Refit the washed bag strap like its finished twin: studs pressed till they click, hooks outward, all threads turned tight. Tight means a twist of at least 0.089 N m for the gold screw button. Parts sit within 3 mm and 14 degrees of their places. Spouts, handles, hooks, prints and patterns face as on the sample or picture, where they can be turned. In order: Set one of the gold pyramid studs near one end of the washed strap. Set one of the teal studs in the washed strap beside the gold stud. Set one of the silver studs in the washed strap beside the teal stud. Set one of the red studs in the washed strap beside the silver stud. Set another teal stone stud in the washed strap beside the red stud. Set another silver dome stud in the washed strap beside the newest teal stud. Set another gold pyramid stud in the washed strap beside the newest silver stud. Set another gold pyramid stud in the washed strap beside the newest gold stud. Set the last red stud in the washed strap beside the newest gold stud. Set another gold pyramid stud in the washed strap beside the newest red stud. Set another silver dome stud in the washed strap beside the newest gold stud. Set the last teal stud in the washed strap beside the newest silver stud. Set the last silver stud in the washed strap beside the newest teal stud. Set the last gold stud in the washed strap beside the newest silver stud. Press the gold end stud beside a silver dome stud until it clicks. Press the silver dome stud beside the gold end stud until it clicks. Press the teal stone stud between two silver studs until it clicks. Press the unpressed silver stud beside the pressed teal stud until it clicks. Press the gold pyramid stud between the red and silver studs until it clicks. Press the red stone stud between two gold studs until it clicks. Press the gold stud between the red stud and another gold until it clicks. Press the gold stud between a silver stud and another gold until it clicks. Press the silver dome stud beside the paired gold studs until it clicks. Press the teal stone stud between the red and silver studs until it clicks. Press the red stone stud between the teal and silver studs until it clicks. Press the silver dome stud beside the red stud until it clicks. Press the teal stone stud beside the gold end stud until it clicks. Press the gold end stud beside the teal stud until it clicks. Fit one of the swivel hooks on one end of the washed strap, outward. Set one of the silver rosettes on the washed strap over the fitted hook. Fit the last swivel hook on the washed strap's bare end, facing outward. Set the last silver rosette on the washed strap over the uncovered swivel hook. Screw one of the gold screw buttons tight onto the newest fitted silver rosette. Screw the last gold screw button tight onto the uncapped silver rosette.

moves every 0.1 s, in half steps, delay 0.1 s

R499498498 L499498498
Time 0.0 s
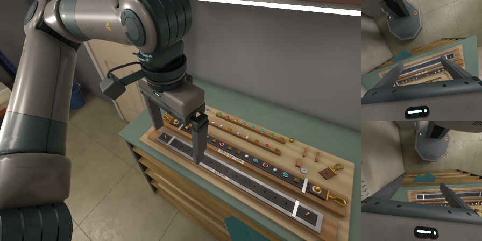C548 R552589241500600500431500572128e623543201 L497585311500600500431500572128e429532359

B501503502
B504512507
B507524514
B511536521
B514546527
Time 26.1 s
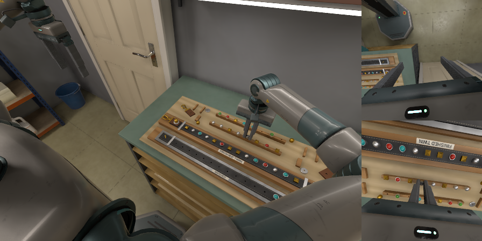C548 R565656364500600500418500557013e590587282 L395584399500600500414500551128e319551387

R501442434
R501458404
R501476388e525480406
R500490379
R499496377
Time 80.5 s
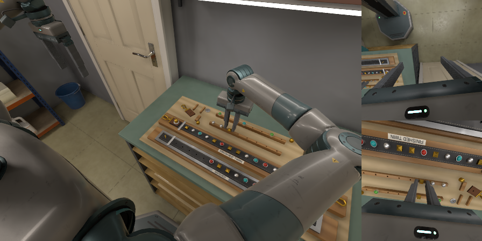C548 R548655376500600500417500556026e583588298 L395584399500600500414500551128e319551387

R501512497
hold
hold
hold
R501498497500500500475
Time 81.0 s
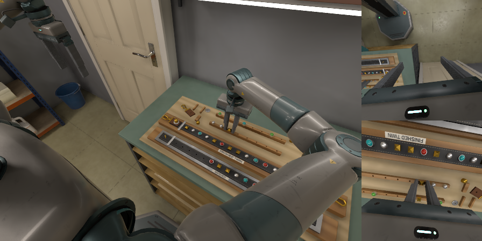C548 R548658376500600500418500557026e583590298 L395584399500600500414500551128e319551387

hold
hold
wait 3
R499492498
R499482498
R498464497
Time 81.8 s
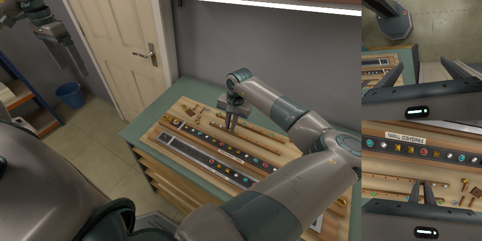C548 R548658376500600500418500557013e583589298 L395584399500600500414500551128e319551387

R492450491
R476440472
R458442448e512470486
R438458427
R427476416
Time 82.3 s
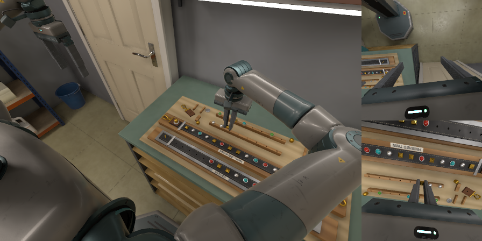C548 R544648371501600500418500557013e584585297 L395584399500600500414500551128e319551387

R420490408
R417498407
R416500406
R417500407
R425500414
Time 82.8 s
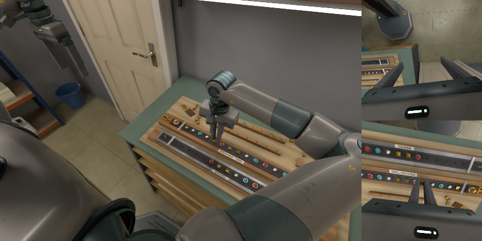C548 R526646351501600500418500557013e587585292 L395584399500600500414500551128e319551388

R435500427
R450502444
R464502459
R479504473
R489504486
